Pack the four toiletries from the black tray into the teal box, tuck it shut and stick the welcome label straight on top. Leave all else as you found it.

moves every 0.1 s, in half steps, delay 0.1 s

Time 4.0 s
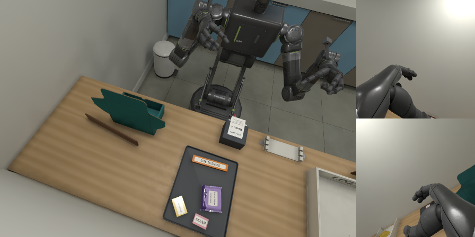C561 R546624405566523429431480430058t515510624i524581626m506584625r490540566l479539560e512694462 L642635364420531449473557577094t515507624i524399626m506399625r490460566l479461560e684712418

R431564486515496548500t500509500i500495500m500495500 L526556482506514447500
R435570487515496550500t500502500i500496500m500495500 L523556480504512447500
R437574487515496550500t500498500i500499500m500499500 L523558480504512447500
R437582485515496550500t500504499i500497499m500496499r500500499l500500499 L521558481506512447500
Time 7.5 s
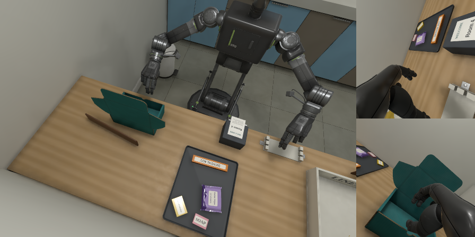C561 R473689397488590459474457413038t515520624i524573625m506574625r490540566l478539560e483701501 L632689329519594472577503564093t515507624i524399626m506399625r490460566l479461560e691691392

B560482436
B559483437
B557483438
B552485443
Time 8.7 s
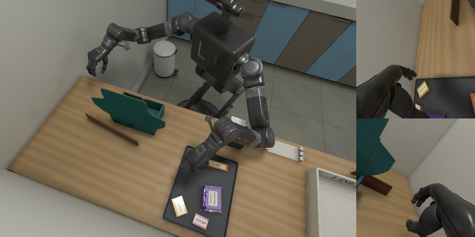C561 R406689422474590466443457429038t515520624i524573625m506574625r490540566l478539560e455701515 L527689299508594467595503530093t515507624i524399626m506399625r490460566l479461560e607690335

hold
hold
hold
hold
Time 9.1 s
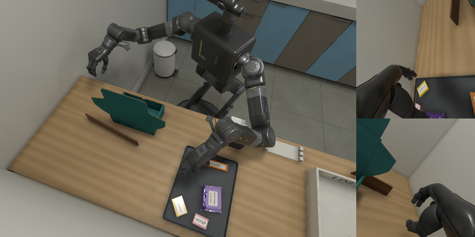C561 R406689421474590467443457429038t515520624i524573625m506574625r490540566l478539560e455701514 L528689299508594467595503530093t515507624i524399626m506399625r490460566l479461560e607690335

hold
hold
hold
Le508490497
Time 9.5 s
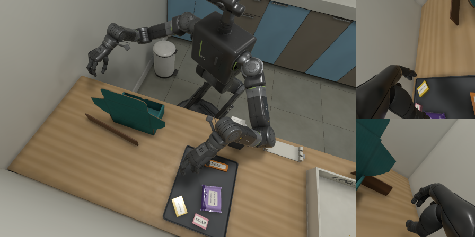C561 R406689421473590467444457429038t515520624i524573625m506574625r490540566l478539560e455701514 L528689299508594467595503530093t515507624i524399626m506399625r490460566l479461560e607690335

Le523472493
Le535456491
Le537450493
Le533450493
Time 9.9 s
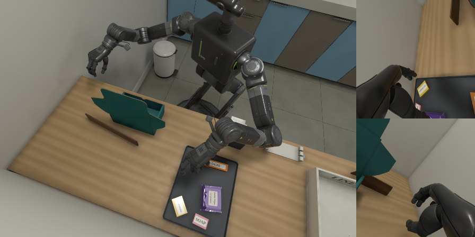C561 R406689421473590467444457429038t515520624i524573625m506574625r490540566l478539560e455701514 L528689299508594466595503530093t515507624i524399626m506399625r490460566l479461560e611685333

Le532452495
Le526454496
Le522456499
Le518460499
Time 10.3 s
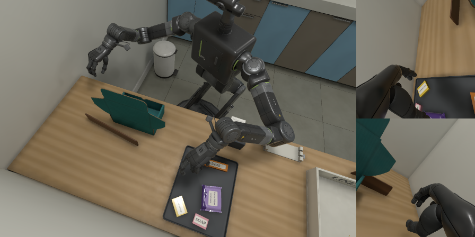C561 R406689421473590467443457429038t515520624i524573625m506574625r490540566l478539560e455701514 L528689299508594467595503530093t515507624i524399626m506399625r490460566l479461560e618673332

Le516460500
Le512462500
Le514464502
hold
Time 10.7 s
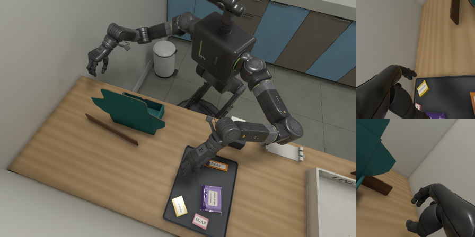C561 R406689421473590467444457429038t515520624i524573625m506574625r490540566l478539560e455701514 L528689299508594467595503530093t515507624i524399626m506399625r490460566l479461560e621667332

hold
hold
hold
L491506477
L476518449
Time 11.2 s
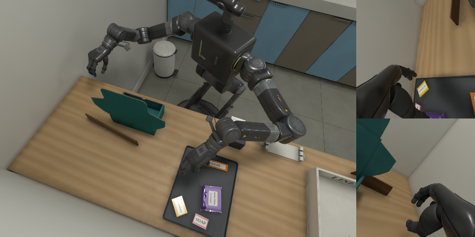C561 R406689421473590467443457429038t515520624i524573625m506574625r490540566l478539560e455701514 L528689299508594467595503530093t515507624i524399626m506399625r490460566l479461560e622664332

L462532419500498500500
L453542402
L453548400e426510489
L459550411498498500500
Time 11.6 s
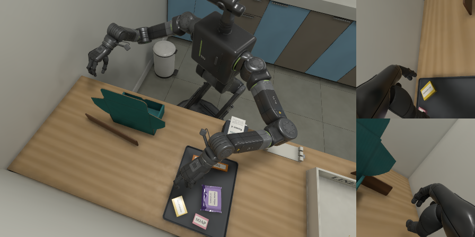C561 R406689421473590467443457429038t515520624i524573625m506574625r490540566l478539560e455701514 L519697281508594468595502531093t515507624i524399626m506399625r490460566l479461560e607667330

L470546434
L482540458
L493522481
hold
